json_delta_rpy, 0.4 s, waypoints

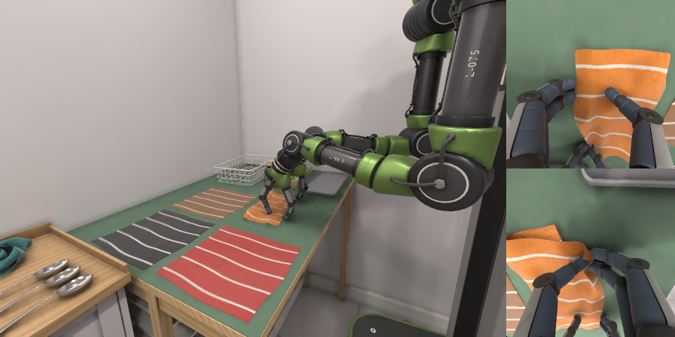R 463 -83 797, 2 0 -100, -100 -5 -2, 0, tips 0 -10 144, 12 9 143, -12 2 147. L 469 71 800, 1 0 -100, 100 -7 1, 41, tips 0 30 146, 12 -28 146, -12 -28 146. Base. Camera 209 728 1127, 45 -86 -25, -89 -45 -4

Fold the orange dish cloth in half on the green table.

{"right": {"position": {"x": 0.1, "y": -0.3, "z": -2.4}, "rotation": {"roll": -0.1, "pitch": 0.0, "yaw": -0.1}, "thumb": {"thumb_x": 0.0, "thumb_y": 16.3, "thumb_z": -7.8}, "index": {"index_x": 0.0, "index_y": -2.3, "index_z": -0.8}, "middle": {"middle_x": 0.0, "middle_y": -17.2, "middle_z": -8.0}}, "left": {"position": {"x": -0.1, "y": 0.1, "z": -6.4}, "rotation": {"roll": 0.0, "pitch": -0.3, "yaw": 0.0}, "thumb": {"thumb_x": 0.0, "thumb_y": 0.5, "thumb_z": -0.5}, "index": {"index_x": 0.0, "index_y": 0.1, "index_z": 0.0}, "middle": {"middle_x": 0.0, "middle_y": 0.4, "middle_z": 0.0}}, "base": {"forward": 0.0, "left": 0.2, "turn_left": 0.0}}
